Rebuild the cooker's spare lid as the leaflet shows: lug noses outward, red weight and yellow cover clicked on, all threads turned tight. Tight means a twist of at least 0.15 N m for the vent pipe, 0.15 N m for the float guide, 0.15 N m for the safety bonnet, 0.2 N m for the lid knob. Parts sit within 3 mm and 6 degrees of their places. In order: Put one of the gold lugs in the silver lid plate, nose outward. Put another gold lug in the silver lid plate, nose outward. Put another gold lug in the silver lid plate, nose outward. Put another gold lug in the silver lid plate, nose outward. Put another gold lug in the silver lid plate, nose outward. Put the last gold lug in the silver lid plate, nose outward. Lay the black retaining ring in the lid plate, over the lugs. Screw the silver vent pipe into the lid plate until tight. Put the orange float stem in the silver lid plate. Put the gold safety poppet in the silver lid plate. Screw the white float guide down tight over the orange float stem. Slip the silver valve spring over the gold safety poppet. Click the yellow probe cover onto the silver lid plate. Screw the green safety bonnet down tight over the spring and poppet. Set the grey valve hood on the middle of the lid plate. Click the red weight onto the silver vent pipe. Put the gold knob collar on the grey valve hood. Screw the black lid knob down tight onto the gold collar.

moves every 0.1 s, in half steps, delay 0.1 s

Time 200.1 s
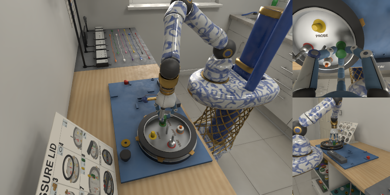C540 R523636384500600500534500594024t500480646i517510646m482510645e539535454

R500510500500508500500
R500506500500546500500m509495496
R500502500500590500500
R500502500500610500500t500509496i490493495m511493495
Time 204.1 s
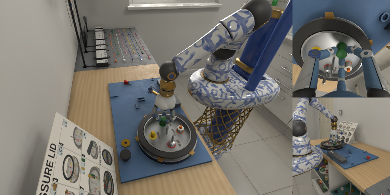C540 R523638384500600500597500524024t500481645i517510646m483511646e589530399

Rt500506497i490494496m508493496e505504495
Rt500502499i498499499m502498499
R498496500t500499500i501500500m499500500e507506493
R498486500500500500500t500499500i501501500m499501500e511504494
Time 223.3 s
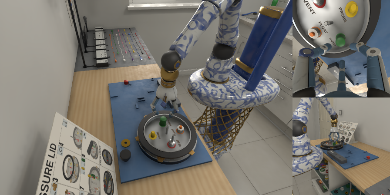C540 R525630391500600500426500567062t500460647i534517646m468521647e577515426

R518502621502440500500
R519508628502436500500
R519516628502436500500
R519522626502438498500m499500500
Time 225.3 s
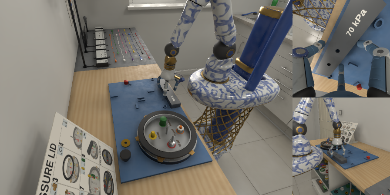C540 R534646448500600500404501474091t500446647i546527646m454527647e570510452

hold
R500502500
hold
hold
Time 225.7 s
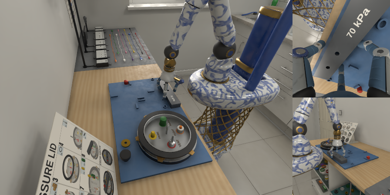C540 R535648448500600500404501474091t500446647i546527646m454527647e568511451

Rt500505500i496498500m504498500
Ri495497500
Rt500505500m504497500
Rt500505500i495497500m504497500
Rt500505500i496497500m504497500
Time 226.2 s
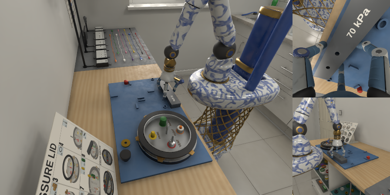C540 R535648448500600500404501474083t500451647i542525646m457525647e568511451

Rt500505500i496497500m504498500
Rt500499500i501500500m504497500
Rt500499500m504497500
Rm504497500
Rm504497500
Rm504497500
Rt500505500i494497500m505496499
Rt500511498i487493498m511493497
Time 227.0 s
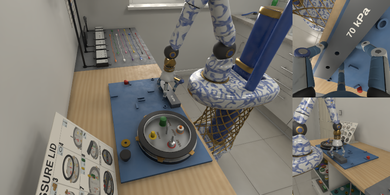C540 R534648448500600500404500474077t500453647i541524646m462523647e568511451

Rt500515497i482489496m517489495
R500496500i486490497
R500486500t500518497i489489497m514487496
R500476498500496500500i493490498m510487497
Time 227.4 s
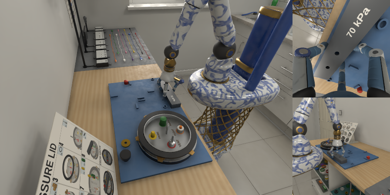C540 R535648448501600500404501474064t500454646i531521645m470522646e568511452

R500470490500488500500t500517497m509486497
R498466477500476500500
R497462461500456500500i494489498m508485496
R496460444500436500500
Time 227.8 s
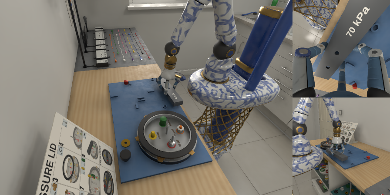C540 R534642446500600500406500465064t500454647i531521646m470521646e574508452

R495460428500416500500
R496462414500400500500i495488497m507485496
R495462406500392500500
R493462403500388500500i496489498
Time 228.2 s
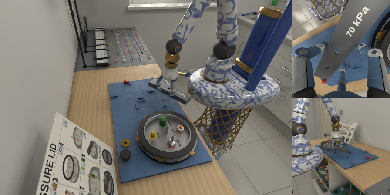C540 R534635433500600501435500424064t500454647i531520646m470520646e579506451

R493464403498388500500i497489498m506485496
R493468403498388498500
R495472404500388498500
R496476402498388500500
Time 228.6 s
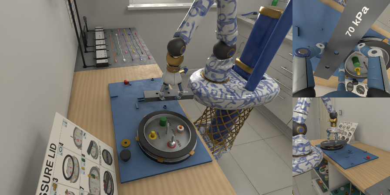C540 R532627413500600500513500401064t500453647i531519646m470520646e577508448

R496484402498386500500i498489498m505485497
R495492406498388500500
R495502408498392502500
R495510416498402502500
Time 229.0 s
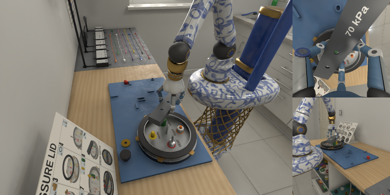C540 R531623391501600501583500445064t500453647i531519646m469519646e569512442

R495518430498420500500
R495524448498440500500
R498526467498460502500
R502520480498476502500i499488498m505486497
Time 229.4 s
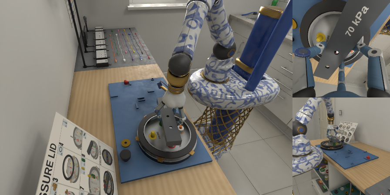C540 R530626374501600501600499509064t500453647i531519646m469519646e559521435

R499510492
hold
hold
hold
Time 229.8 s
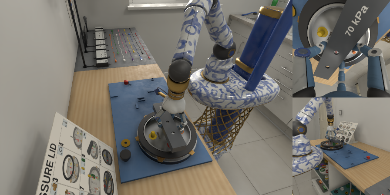C540 R529630370501600500597499524064t500452647i532518646m470519646e557523433

hold
R504502503500502500500
R508504503500504502500
R508506501
